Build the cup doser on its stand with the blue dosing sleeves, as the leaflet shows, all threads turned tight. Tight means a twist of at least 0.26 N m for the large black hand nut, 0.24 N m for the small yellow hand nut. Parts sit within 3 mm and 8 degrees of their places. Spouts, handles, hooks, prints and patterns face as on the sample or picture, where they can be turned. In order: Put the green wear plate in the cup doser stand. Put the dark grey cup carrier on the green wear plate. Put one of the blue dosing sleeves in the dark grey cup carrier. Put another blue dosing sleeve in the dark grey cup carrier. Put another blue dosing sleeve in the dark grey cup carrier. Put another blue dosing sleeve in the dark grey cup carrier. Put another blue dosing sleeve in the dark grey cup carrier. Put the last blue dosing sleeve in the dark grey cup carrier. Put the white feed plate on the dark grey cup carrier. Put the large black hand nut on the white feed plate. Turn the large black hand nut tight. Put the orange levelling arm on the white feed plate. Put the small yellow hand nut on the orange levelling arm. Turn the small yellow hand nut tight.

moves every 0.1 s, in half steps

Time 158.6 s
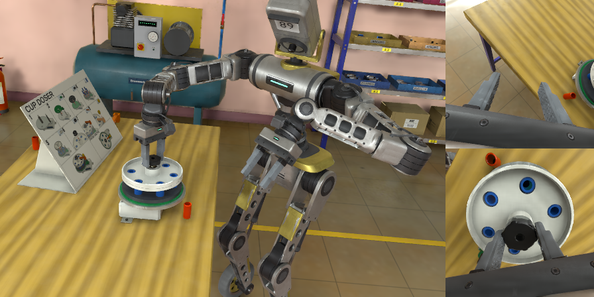C526 R462650527500600500432500427047e470605598 L531630478447574459439500579060e629608488

R500500500500604500500
R500500500500606500500
R500500500500606500500
R500500500500604500500
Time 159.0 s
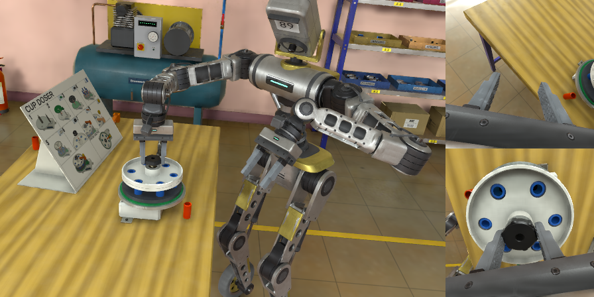C526 R462650527500600500400500494047e470606598 L531630478447574459439500579060e629608488

R500500500500604500500
R500500500500606500500e503512499
R500500500500606500500
R500500500500604500500
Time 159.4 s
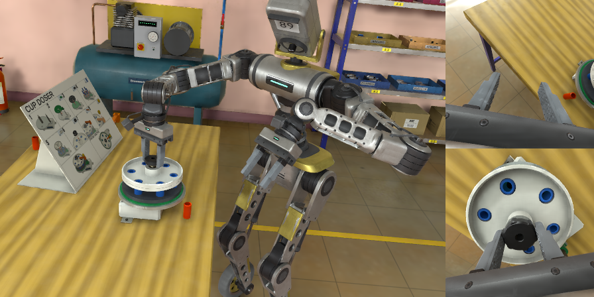C526 R462650527500600500424500565047e470608597 L531630478447574459439500579060e629608488

R500500500500604500500
R500500500500606500500
R500500500500606500500
R500500500500604500500
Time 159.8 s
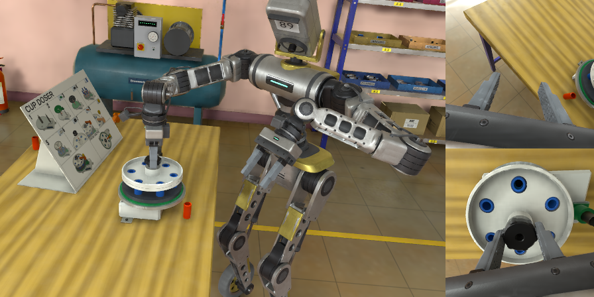C526 R462651527500600500491500600047e471610597 L531630478447574459439500579060e629608488

R500500500500604500500
R500500500500606500500
R500500500500606500500e506514496
R500500500500604500500
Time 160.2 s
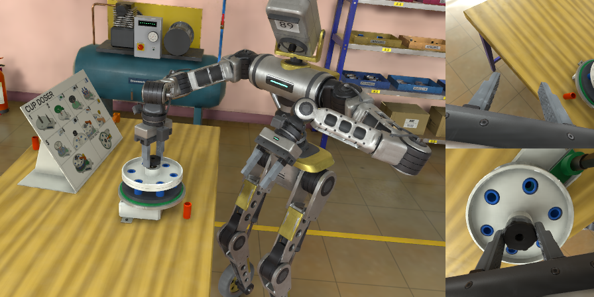C526 R462651527500600500562500578047e472612597 L531630478447574459439500579060e629608488

R500500500500604500500
R500500500500606500500
R500500500500598500500
R500500500500562500500
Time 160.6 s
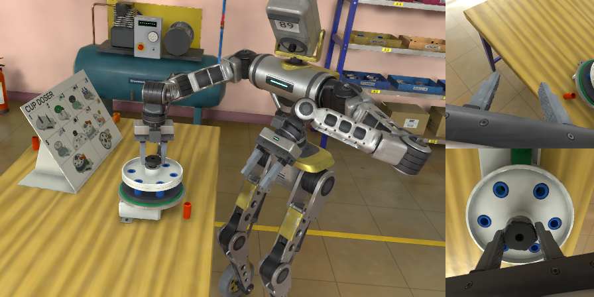C526 R462651527500600500598500518047e473614596 L531630478447574459439500579060e629608488

R500500500500524500500
hold
hold
R500500500500500500512
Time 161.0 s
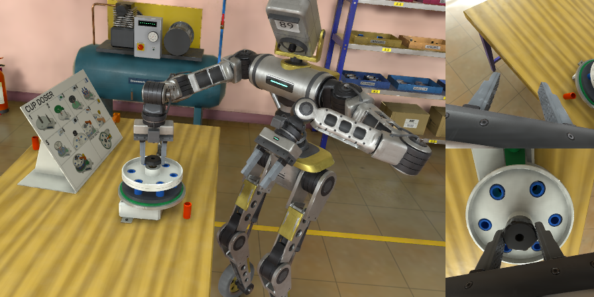C526 R462651527500600500599500514047e473614596 L531630478447574459439500579060e629608488

hold
hold
hold
R500500500500492500500
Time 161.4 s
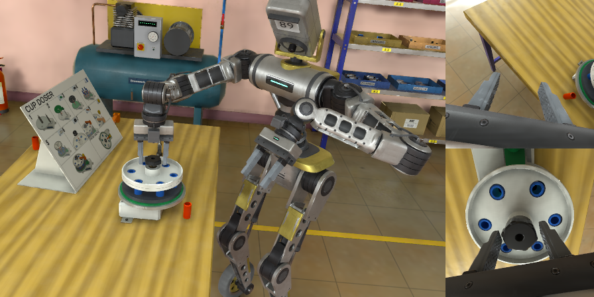C526 R462651527500600500599500514059e473614596 L531630478447574459439500579060e629608488

R500500500500454500500
R500500500500414500500
R499500502500394500500
R500500500500390500500
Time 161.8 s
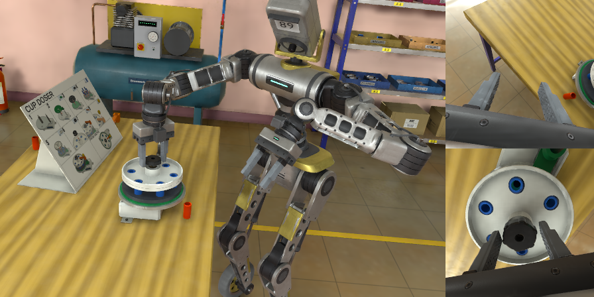C526 R462651527500600500573500569059e472612597 L531630478447574459439500579060e629608488

R500500500500390500500
R500500500500390500500
R500500500500390500500
R500500500500388500500
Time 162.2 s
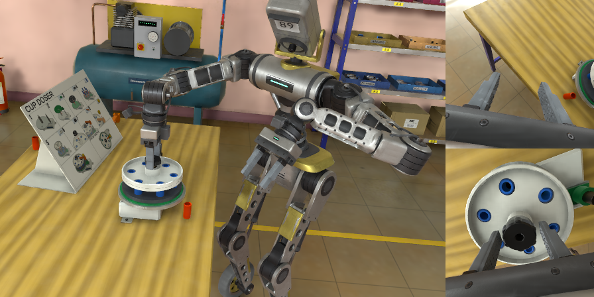C526 R462651527500600500500500600059e471610597 L531630478447574459439500579060e629608488

R500500500500388500500e499498502
R498500499500390500500
R500500500500390500500
R500498500500390500500
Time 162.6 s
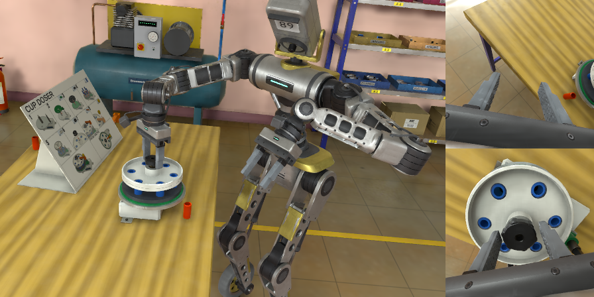C526 R462651527500600500428500569059e471609597 L531630478447574459439500579060e629608488

R500500500500388500500
R500500500500388500500
R500500500500390500500
R500500500500390500500
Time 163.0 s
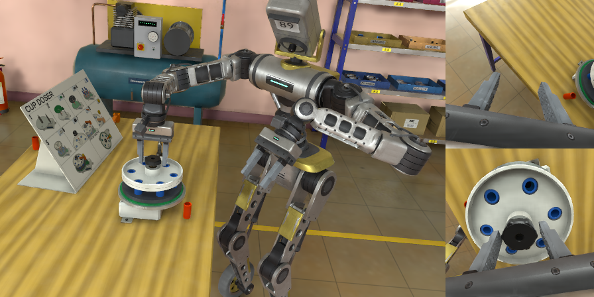C526 R462651527500600500400500495059e470607597 L531630478447574459439500579060e629608488

R500500500500390500500
R500500500500388500500
R500500500500388500500
R500500500500390500500
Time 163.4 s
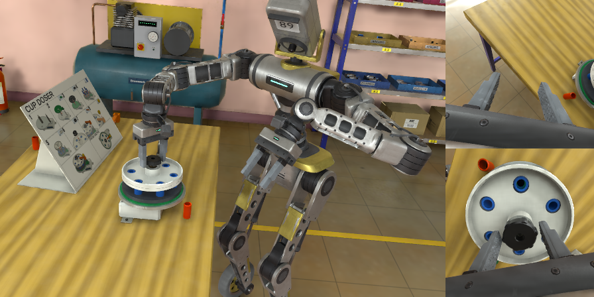C526 R462651527500600500435500424059e470605598 L531630478447574459439500579060e629608488

R500500500500390500500
R500500500500390500500
R500500500501388498500
R500500500500388500500
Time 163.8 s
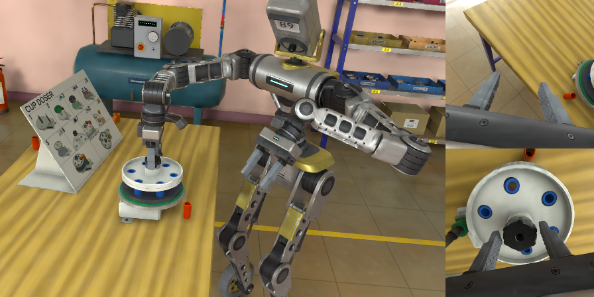C526 R462651527500600500511500401059e470604598 L531630478447574459439500579060e629608488

R500500500500390500500
R500498500500396500500
R500498500500426500500
R500500500500458500496
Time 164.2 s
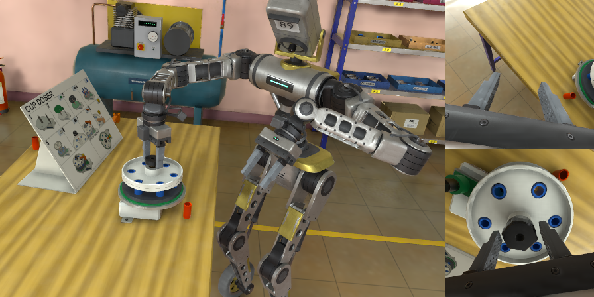C526 R462650527500600500567500426059e469603598 L531630478447574459439500579060e629608488

R500502500500482500500
R498502499500498500496
R500500500500540500500e501508496
R500500500500580500496
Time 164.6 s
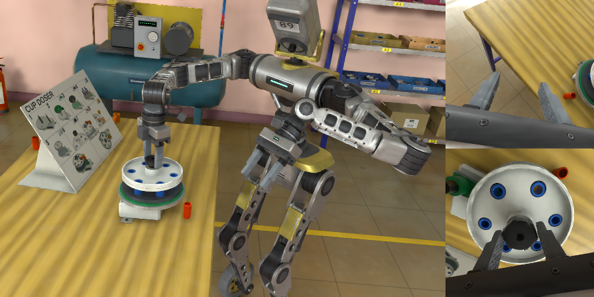C526 R462651527500600500556500417047e469603598 L531630478447574459439500579060e629608488

R500500500500600500500
R500500500500604500496
R500500500500606500500
R500500500500606500500
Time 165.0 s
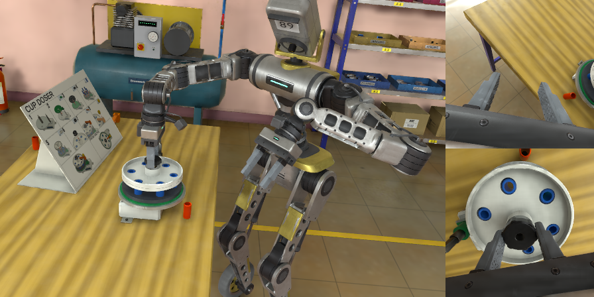C526 R462651527500600500484500401047e470604598 L531630478447574459439500579060e629608488

R500500500500606500500
R500500500500606500500
R500500500500606500500
R500500500500604500500
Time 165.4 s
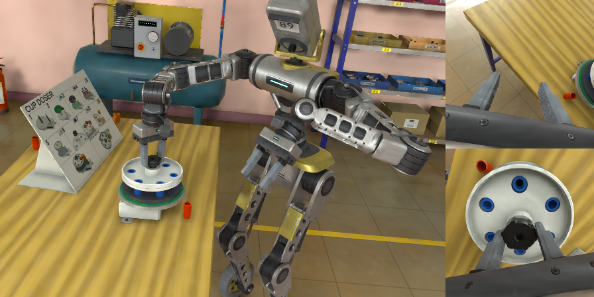C526 R462651527500600500419500441047e470605598 L531630478447574459439500579060e629608488

R500500500500604500500e503512499
R500500500500606500500
R500500500500606500500
R500500500500604500500
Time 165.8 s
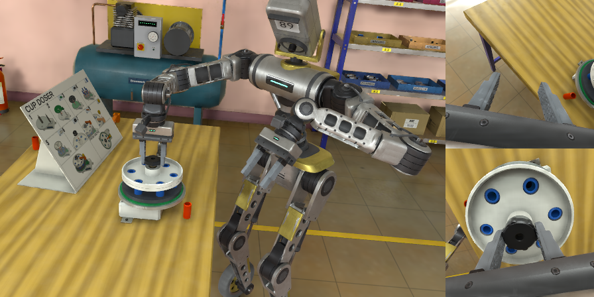C526 R462651527500600500401500513047e470607598 L531630478447574459439500579060e629608488

R500500500500604500500
R500500500500606500500
R498500499500606500500
R498500499500604500500
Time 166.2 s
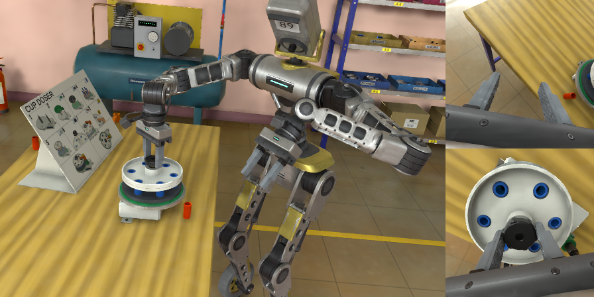C526 R462651527500600500438500578047e471608597 L531630478447574459439500579060e629608488

R498500499500604500500
R498500499500606500500
R500500500500606500506e505516498
R500500500499606502500
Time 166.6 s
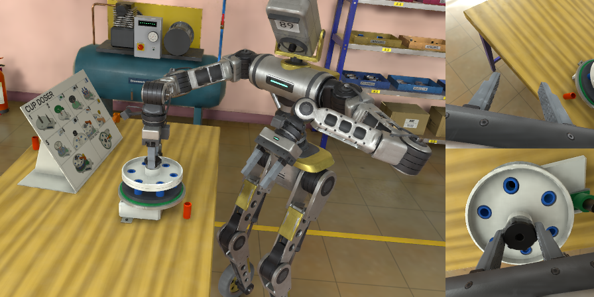C526 R462651527500600500510500600046e471610597 L531630478447574459439500579060e629608488

R500500500500606500500
R500500500500604500500
R500500500500604500500
R500500500500606500500
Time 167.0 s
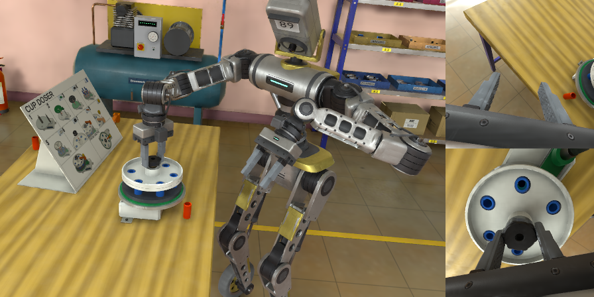C526 R462651527500600500576500565046e472612596 L531630478447574459439500579060e629608488

R500500500500606500500
R500500500500598500500
R500500500500562500500
R500500500500524500500
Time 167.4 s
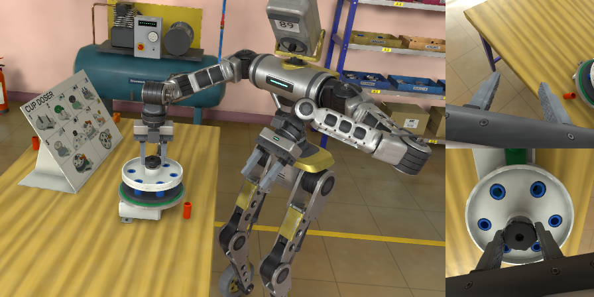C526 R462651527500600500599500514046e473614596 L531630478447574459439500579060e629608488

hold
hold
R500500500500500500512
hold
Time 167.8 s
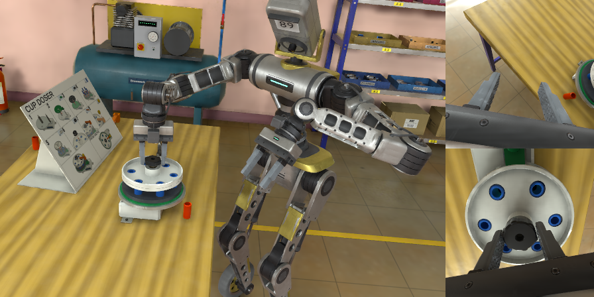C526 R462651527500600500599500513058e473614596 L531630478447574459439500579060e629608488

hold
hold
R500500500500492500500
R500500500500454500500
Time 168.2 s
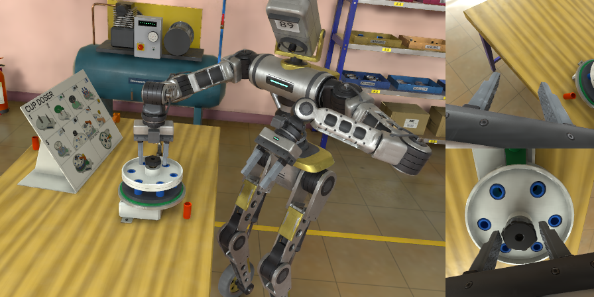C526 R462651527500600500598500519058e473614596 L531630478447574459439500579060e629608488

R500500500500414500500
R499500502500394500500
R500500500500390500500
R500500500500390500500
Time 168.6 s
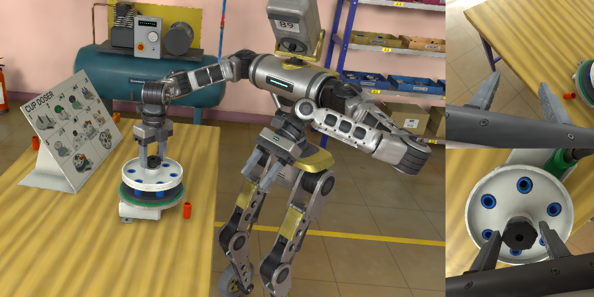C526 R462651527500600500557500582058e472612597 L531630478447574459439500579060e629608488

R500500500500390500500
R500500500500390500500
R500500500500390500500
R498500499500390500500
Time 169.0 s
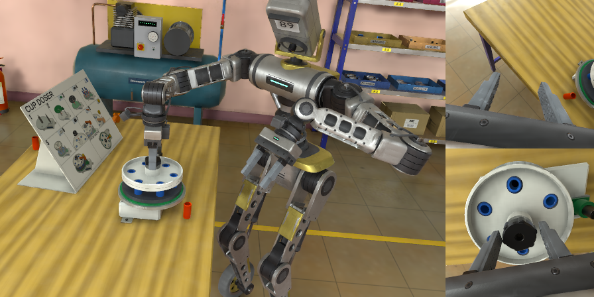C526 R462651527500600500481500598058e471609597 L531630478447574459439500579060e629608488

R498500499498390499500
R500500500498390499500e498500499
R500500500500390500500
R502500501500390500500
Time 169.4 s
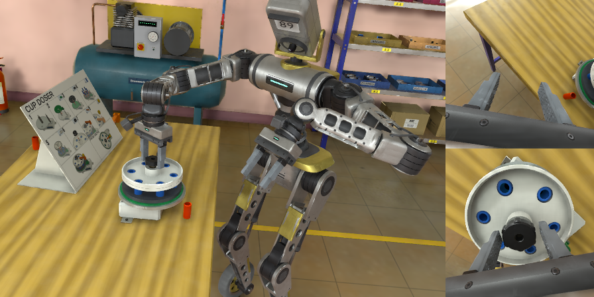C526 R462651527500600500416500554058e471608597 L531630478447574459439500579060e629608488

R500500500500390500500
R500500500500390500500
R500500500500390500500
R500500500500388500500
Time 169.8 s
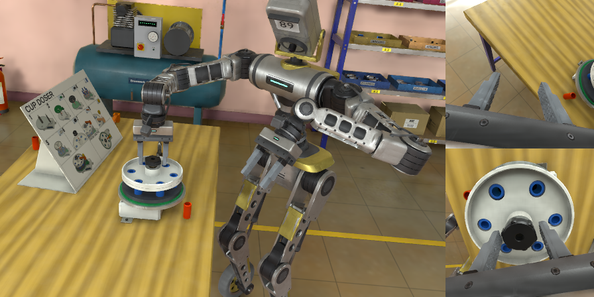C526 R462651527500600501403500477058e470607597 L531630478447574459439500579060e629608488

R500500500500388500500
R500500500500390500500
R500500500500390500500
R500500500500390500500
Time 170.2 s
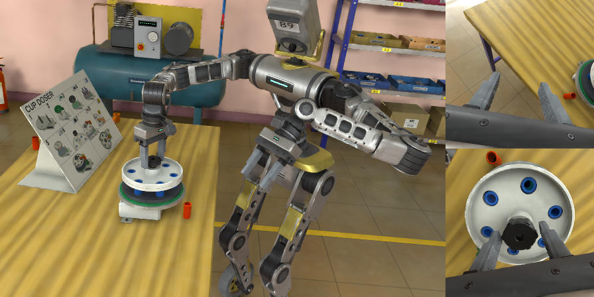C526 R462651527500600500450500413058e470605598 L531630478447574459439500579060e629608488

R500500500500390500500
R500500500500390500500
R500500500500390500500
R500500500500390500500
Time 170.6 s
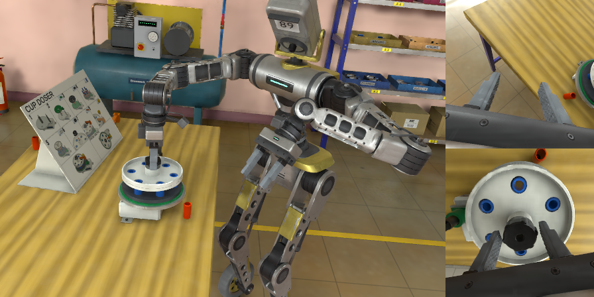C526 R462651527499600500528500404058e469604598 L531630478447574459439500579060e629608488

R500498500501396498500
R500498500501424498500
R500500500500456500500
R500502500500480500500
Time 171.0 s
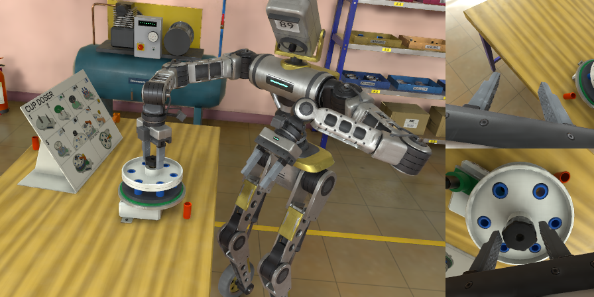C526 R462651527500600500569500428058e469603598 L531630478447574459439500579060e629608488

hold
hold
R500500500500500500496
hold
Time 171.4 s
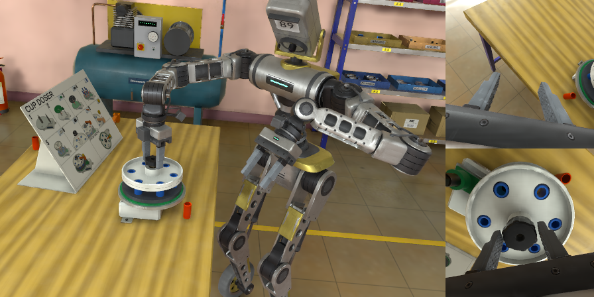C526 R462651527500600500570500429054e469603598 L531630478447574459439500579060e629608488

R500500500500500500496
hold
R500500500500500500496
hold
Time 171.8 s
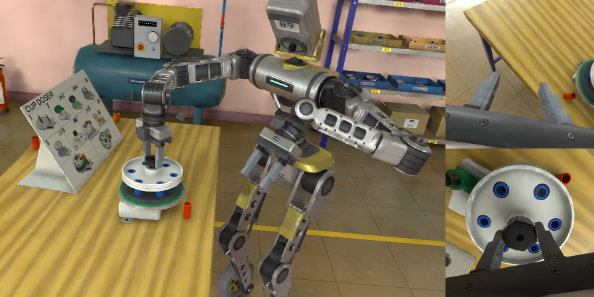C526 R462651527500600500570500429047e469603598 L531630478447574459439500579060e629608488

R500500500499500502496
hold
R500500500500508500500
R500500500500546500500
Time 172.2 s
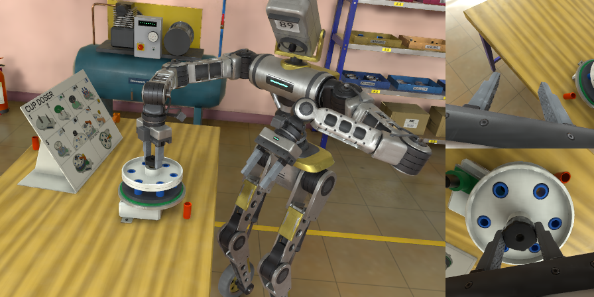C526 R462651527500600500566500425046e469603598 L531630478447574459439500579060e629608488

R500500500500588500500e502510494
R500500500500608500500
R500500500500612500500
R500500500500612500500
